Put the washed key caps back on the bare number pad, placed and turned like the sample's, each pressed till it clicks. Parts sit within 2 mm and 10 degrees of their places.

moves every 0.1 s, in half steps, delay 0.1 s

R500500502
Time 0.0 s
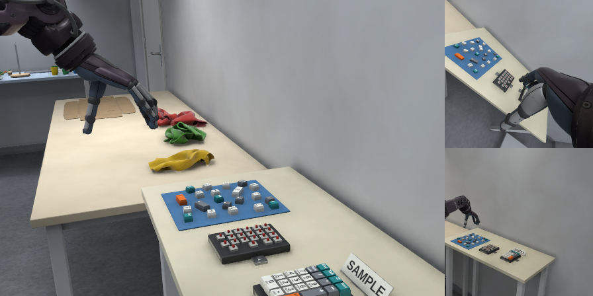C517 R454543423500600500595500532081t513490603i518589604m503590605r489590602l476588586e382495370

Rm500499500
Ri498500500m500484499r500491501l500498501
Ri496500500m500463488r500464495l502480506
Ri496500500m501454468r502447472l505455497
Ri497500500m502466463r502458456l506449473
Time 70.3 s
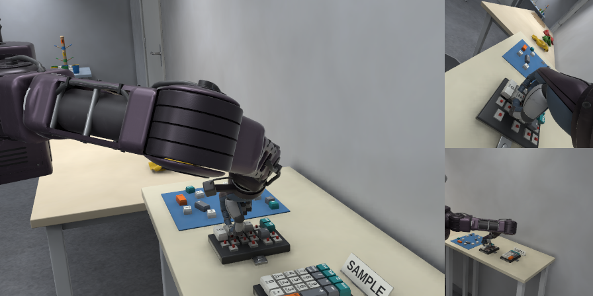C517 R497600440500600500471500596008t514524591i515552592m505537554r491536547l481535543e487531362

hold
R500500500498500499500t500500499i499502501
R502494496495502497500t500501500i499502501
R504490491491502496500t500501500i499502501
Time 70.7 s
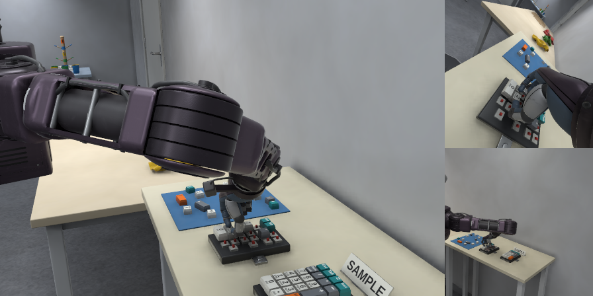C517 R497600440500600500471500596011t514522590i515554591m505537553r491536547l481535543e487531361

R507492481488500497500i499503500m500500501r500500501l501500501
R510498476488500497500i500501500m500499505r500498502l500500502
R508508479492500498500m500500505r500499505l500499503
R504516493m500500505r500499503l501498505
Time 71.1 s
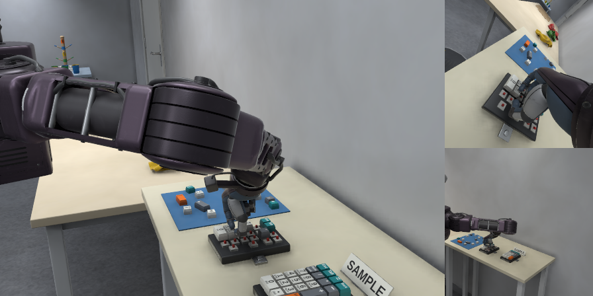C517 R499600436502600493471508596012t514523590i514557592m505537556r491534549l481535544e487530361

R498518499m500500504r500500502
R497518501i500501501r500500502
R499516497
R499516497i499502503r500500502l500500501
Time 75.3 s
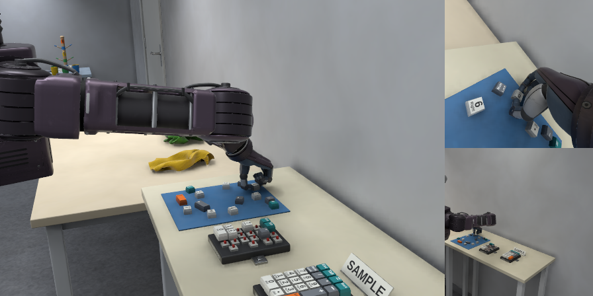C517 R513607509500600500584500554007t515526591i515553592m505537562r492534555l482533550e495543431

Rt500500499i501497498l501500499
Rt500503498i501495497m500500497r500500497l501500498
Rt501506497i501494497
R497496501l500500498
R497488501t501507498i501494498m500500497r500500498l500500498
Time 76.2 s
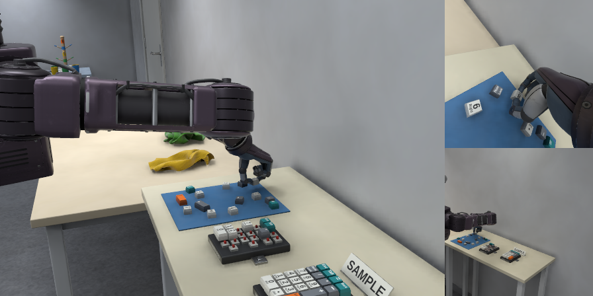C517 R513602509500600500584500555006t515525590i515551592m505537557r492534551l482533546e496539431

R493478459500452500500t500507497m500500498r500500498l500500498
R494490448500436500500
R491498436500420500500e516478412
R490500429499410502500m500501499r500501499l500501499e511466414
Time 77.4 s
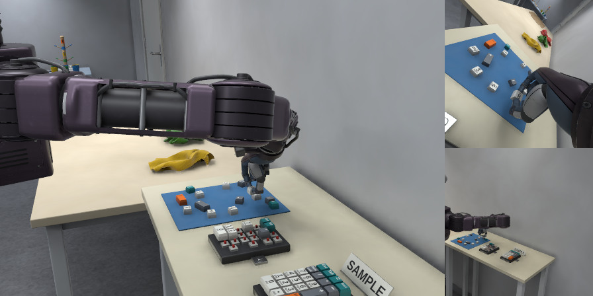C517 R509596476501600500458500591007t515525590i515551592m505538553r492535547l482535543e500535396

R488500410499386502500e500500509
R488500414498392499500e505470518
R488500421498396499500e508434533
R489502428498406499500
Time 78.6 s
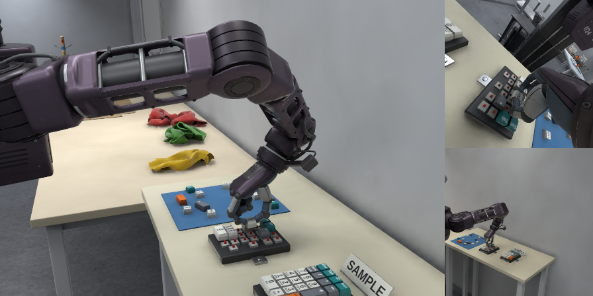C517 R505598443500600501404500471007t515525590i515551592m505538553r492535547l482535542e500518406

hold
R498508499t500505498i501494498r499501500
R498514499i501495498
R497516501498498499500t501504498i501496498l500500501
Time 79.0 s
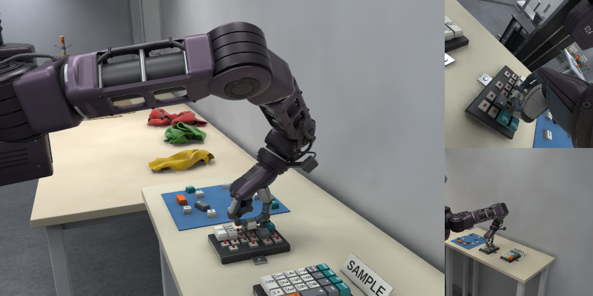C517 R506599443500600500404500471007t515525590i515551592m505538553r492536547l482535542e500518406

R497510501m500500501r500500501
R497506501t500503498
Rt500502499i500498499
R497500501t500501500i500499500
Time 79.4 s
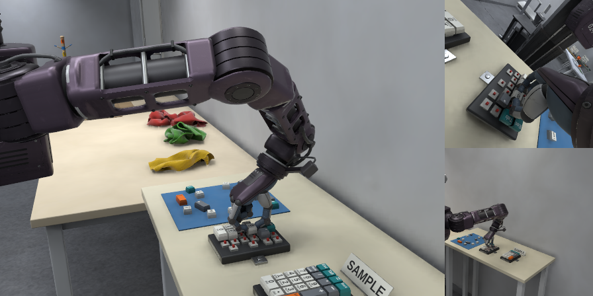C517 R506602443500600499405500470007t515525590i515551592m505538554r491536548l482535543e500520407

Rt500499500i500501500m500500499r500500499
Rt500496501i500503500
Rt500496501i500504500
Rt500497500
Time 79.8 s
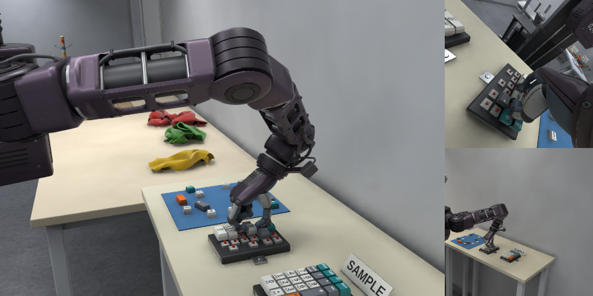C517 R506602443500600500405500470009t515523591i515552592m505538553r491536547l482535543e500520407

hold
Ri499503500
hold
R503492504503500495500i499503501
R508484506504500491500t500498500
R519484511504500487500t499500500m500500502r500500501
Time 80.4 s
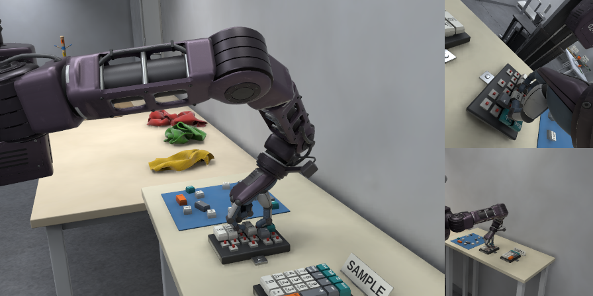C517 R506601443501600500405501470013t515521590i514556592m505538553r491536547l482535543e500519407

R524494514503500488500t500501500m500499505r500500503l501498502
R519508511502500492500t500502500i500500499m500498506r500499503l500499502
R507516504i500499499m500499506r500498505l500499505
R500518500r500499504
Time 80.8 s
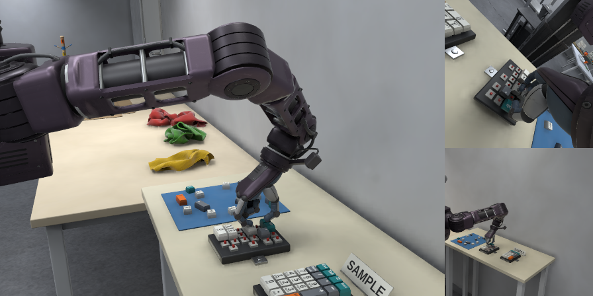C517 R510600445508600502405508470012t514522590i514557591m505536557r492535550l482534545e500518408

R498518499r500499503
Ri499503503
Rr500500501
Ri499504505
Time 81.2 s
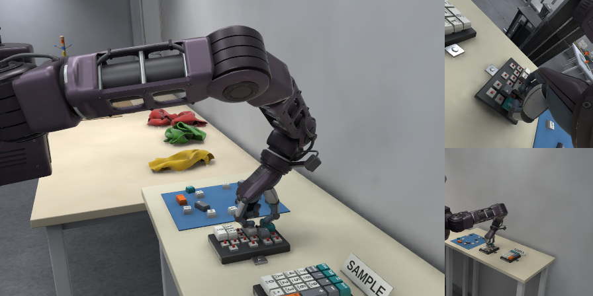C517 R510601446508600502405508470010t515522590i515554588m505536561r492534554l482533549e500520408

Ri499505506
hold
R500508500500500500500i499506506
R503494499499500502500i498507506e499494502
R500486513499506506500i498508506e499496511
R494482535498512508500e498494532
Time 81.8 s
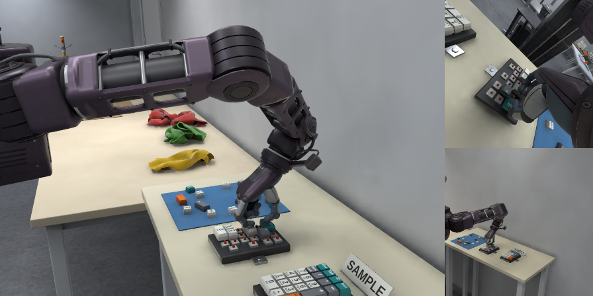C517 R510600445507600502405507470011t515522590i515555592m505536561r492534554l482533549e500519408

R485486564497522510500e493496555
R481490589498530508500i501497497m500500501e493508568
R479498608499536506500i501495496r500500501l501500501e491524564
R477502616501540503500e494544553
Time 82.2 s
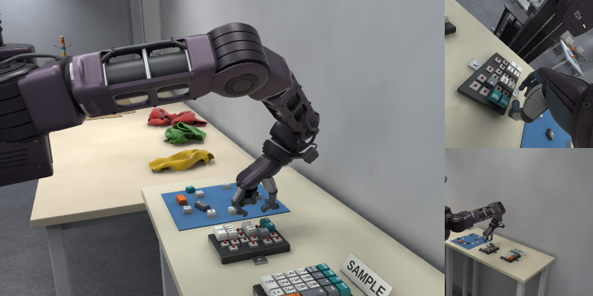C517 R509598456501600500402501482013t515522590i513560595m505536561r492534554l482533549e499519417

R477504616500540500500e492550549
R478504609501540498500e491546547
R479508597501534498500l500499500
R482512578503528499500
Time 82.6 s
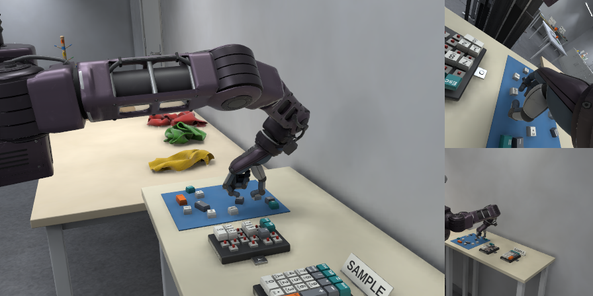C517 R505598478500600499400500508012t515522590i514557592m505536562r492534555l482533550e498527428

R486512556502520501500m500500501e489532528
R492510534500512500500
R497506516501506498500
R497504505501502498500
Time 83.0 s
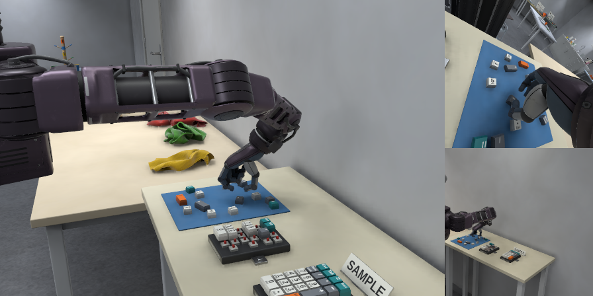C517 R502601490500600500403500523011t515523590i514557592m505536562r492534555l482532550e495533434

R497502501
hold
hold
hold
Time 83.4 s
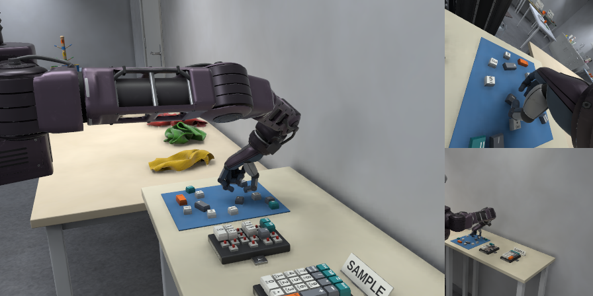C517 R502601490500600500403500524011t515523590i514557592m505536563r492534555l482532550e495534435

R497512501500502500500
R498524499
R498528499
R497522501
R497516501
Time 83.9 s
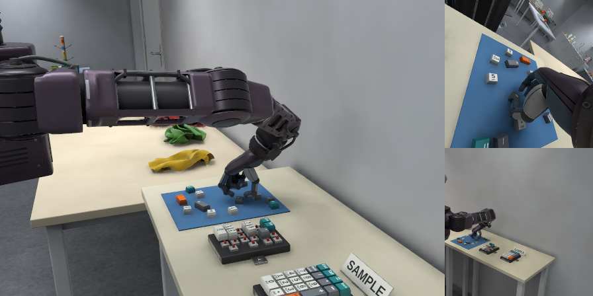C517 R502605490500600500403500524011t515523590i514557592m505536563r492534555l482532550e495536435

R497510501t500505500i501495500
hold
Ri501495500
Rt500498500i500499499
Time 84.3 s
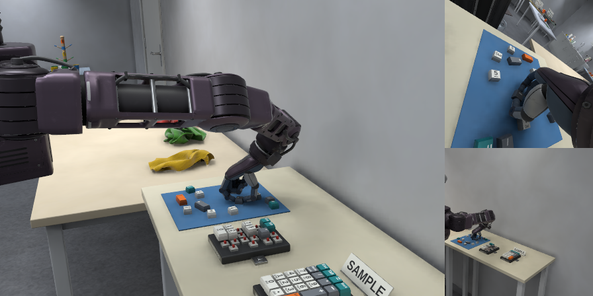C517 R502607490500600500403500524007t514526590i515553592m505536563r492534555l482532550e494538436

Rt500500499i500497498m500500499r500500499
Rt501504498i501495497m500500497r500500497l500500498
Rt501506497i501494497l501500498
R497496501i501495498m500500497l501500498
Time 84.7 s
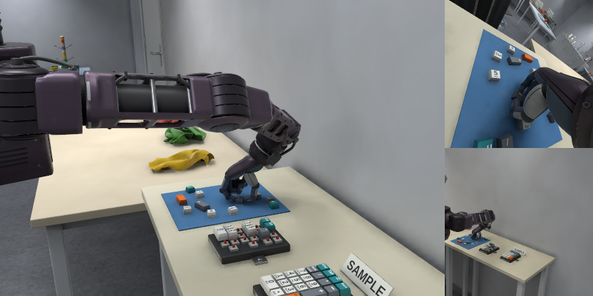C517 R502607490500600500403500524006t515525590i515552591m505536561r492534554l482532549e494538436

R497490501t500506498i501494498m500500497r500500498l501501498
R497466501r500500498
R496446498500504500500t500507498m500500497r500500498l500500498
R500444487500516500500t501507497i501493497r500500498l500500498e518450462
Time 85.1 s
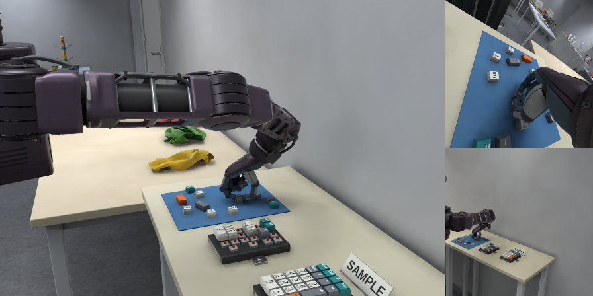C517 R502605490500600500403500524006t515525590i515552592m505536558r492534552l483533547e495537435

R503458475500532500500e524458436
R507478459500552500500m500500498r500500498l500501498e529478400
R509490449500570500500e527492377
R510496438500584500500
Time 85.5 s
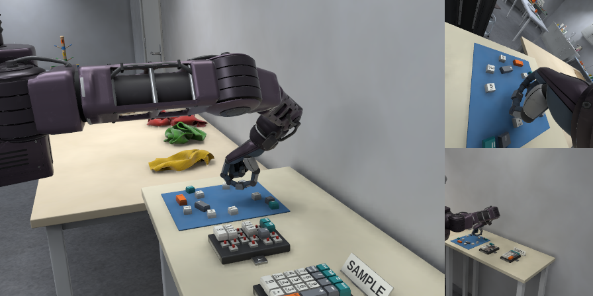C517 R503597486500600500410500543006t515526590i515552592m505536555r492534549l482533544e499529424

R512498430500594500500m500501499r500501499l500501499
R513498424500602500500
R513498424500604500500e484464379
R510498438502588501500
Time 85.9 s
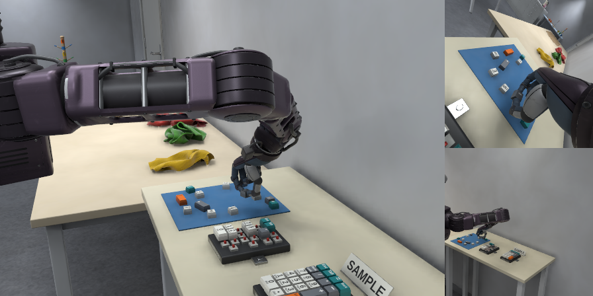C517 R506597473501600499450501587006t515526590i515552592m505537553r492534548l482535543e501525398

R504498455502566501500m500501499r499501499
R505498467500552500500
R505500467499548502500e487442494
R503500466499548502500e488470479
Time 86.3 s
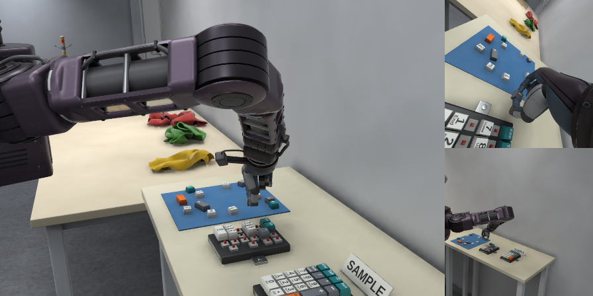C517 R508597462501600500497500600007t515526590i515552592m505538553r491535547l482535543e497516386

R501500461499554502500e486526442
R506500456500564500500e480570413
R512498448501570498500e472586406
R516498441501580498500e470570421
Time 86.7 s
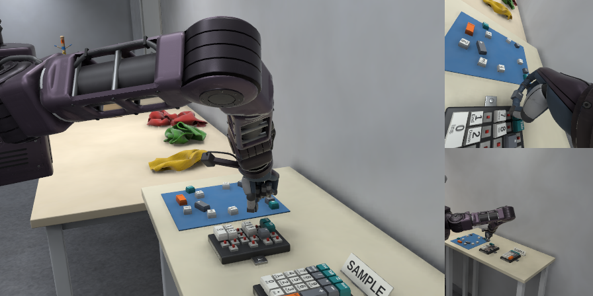C517 R509597455499600500532501595007t515526590i515552592m505538552r491535547l482535543e495518377

R516498435499590497500
R514500435499592497500
R513502442501584498500
R509504453500568500500
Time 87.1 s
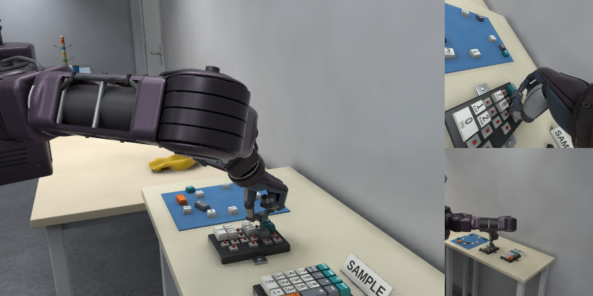C517 R512597443500600500577500563007t515526590i515552592m505538552r491535547l482535543e489528365

R506506465500552500500
R503506479500532500500
R500508491
R498506499
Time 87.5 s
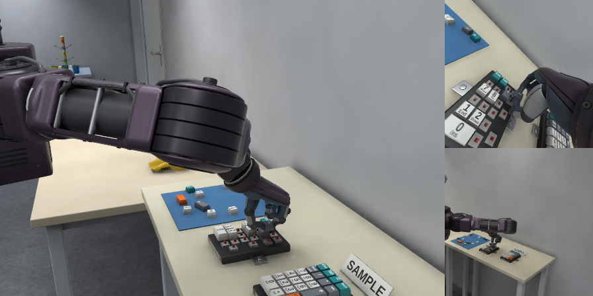C517 R514598435500600501595499531007t515526590i515552592m505538552r491535547l482535543e489530363

R497504501497500501500
hold
hold
R499510502
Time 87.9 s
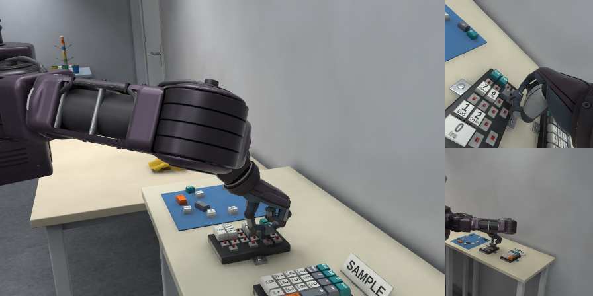C517 R514599435500600500596500529007t515526590i515552592m505538552r491535547l482535543e489531364

R500522500t500506498i501494498r500501500
R498524499t500505498i500495498e504500502
R497514501t500504498i500496498m500499501e503498504
R499504502r500500501l500500501
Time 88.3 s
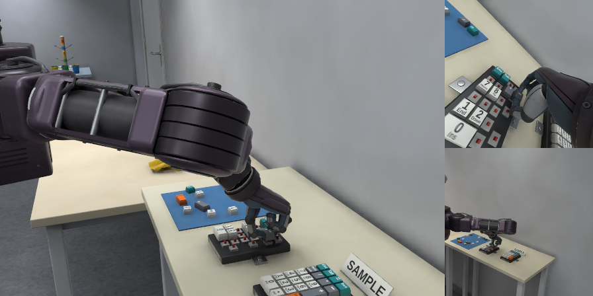C517 R514602434500600500596500529007t515526590i515551592m505538552r491536547l482535543e489532365

R499502502t500503499i500497499
Rt500501500i500499500m500501500r500499500l501500500
Rt500499500i500501500m500501499r500500499l500500499
Rt500497501i500503500
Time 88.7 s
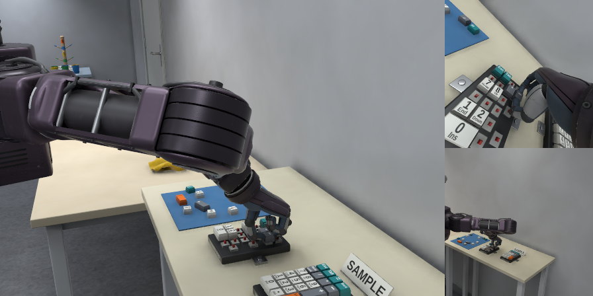C517 R514602435500600500596500529007t515525590i515551592m505538553r491536548l482535544e490531365

Rt500496501i500504500
Rt500497500
Rt500500499
Ri499502500
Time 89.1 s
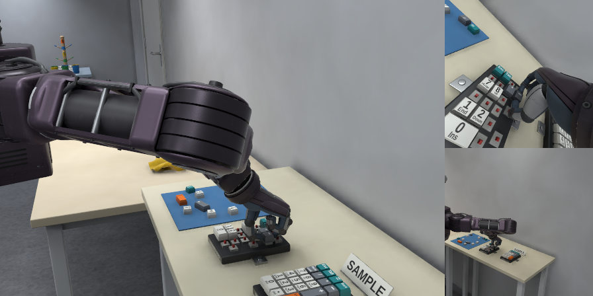C517 R514602435500600500596500529013t515521591i515554592m505538552r491536547l481535543e490531365

R497498501
R494488499500500504500i499502501
R487476496498500508500
R478478491497500512500i500501500m500499504r500498502l501498502
R471492490497498512500i500500499m500498506r500498505l501498504
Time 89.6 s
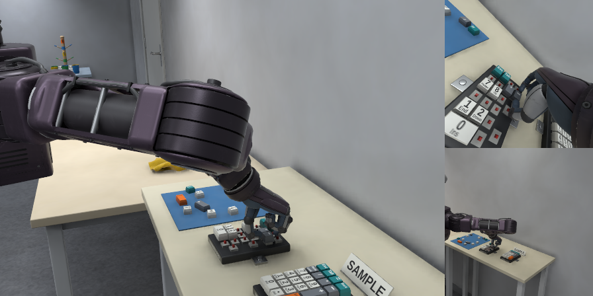C517 R513601434497600500596503529013t515522590i514557592m505538552r491536547l481535543e489530364

R479508492496500507500m500498506r500500504
R490516497498500504500m500500505r500500503
R497518501m500500504l500501503
R497518501r500500502
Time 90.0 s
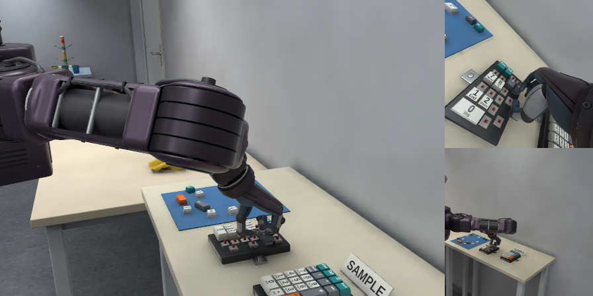C517 R509600433492600498595508529011t515522590i515556590m505536559r491534552l482533546e488530363

R496516500i500501502r500500502l500500501
Ri499502503l500500501
Ri499502504r500500502
Ri499502505
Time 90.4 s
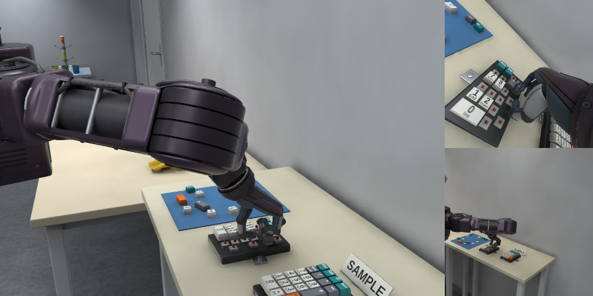C517 R509601433493600498595507529011t515522590i515555589m505536562r492534554l482533549e488531363

hold
R496508500i499503505l501499500
R496496500498500499500i499503505
R491486509500498496500i499503505
R486484524502498492500
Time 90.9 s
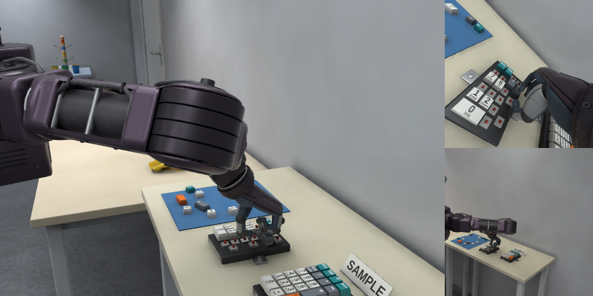C517 R509600433494600498595507529011t515522590i514556592m505536562r492534555l482533549e488530363

R476486544502496492500i500501500
R468492565502494492500i501499497e535496560
R461496581503492495500i501498497l500500501e540500582
R456498594502492496500e545496600
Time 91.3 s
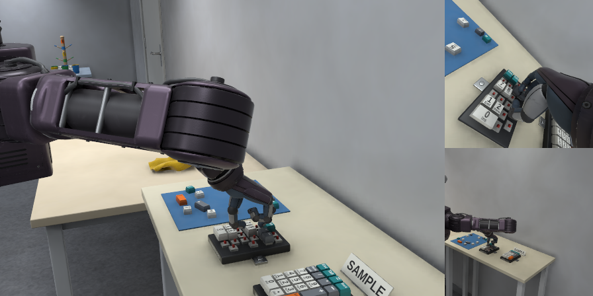C517 R505598440499600499595501532012t515522590i514558594m505536562r492534555l482533549e492530369

R451500605500492500500e543488626
R448500611500490500500
R446500616500490500500
R443500617500490500500
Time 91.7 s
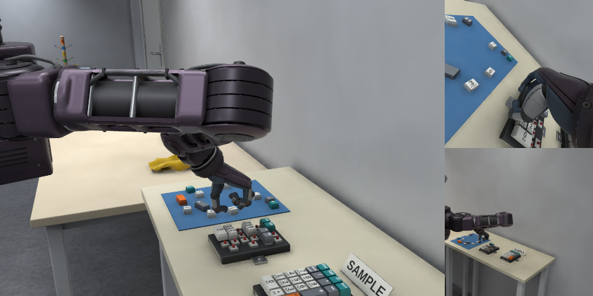C517 R497598459500600500593500537012t515522590i515556592m505536562r492534555l482533550e500529392

R443500617500490500500e484412684
R443498617500490500500e466394684
R447496612499490497500e453422655
R446500607500490500500e458484613
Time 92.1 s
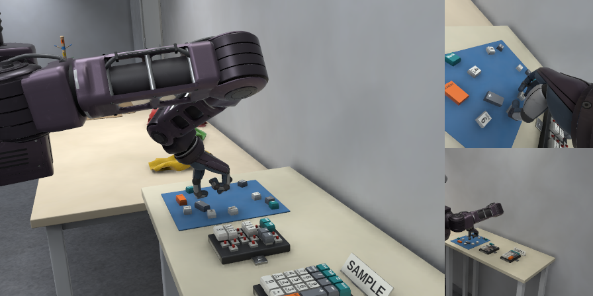C517 R487598481500600500590500543012t515522590i515556592m505536562r492534555l482533550e498518424

R453504595502490501500e464508587
R459506584502492501500e468518571
R465508572500494500500e468516560
R471512555500494500500
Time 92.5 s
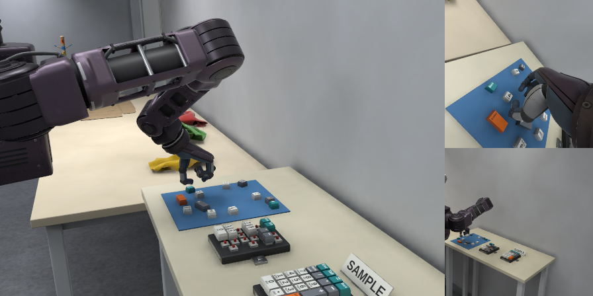C517 R478598500500600500588500548012t515522590i515556592m505536562r492534555l482533550e491518443

R479512539
R488510521
R495506511
R496504503
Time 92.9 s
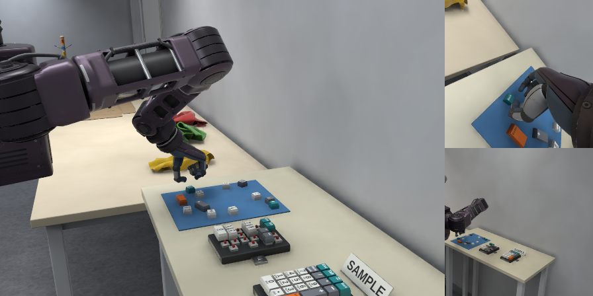C517 R473601509500600500586500551012t515522590i515556592m505536562r492534555l482533550e486520450

hold
R498502499
hold
hold
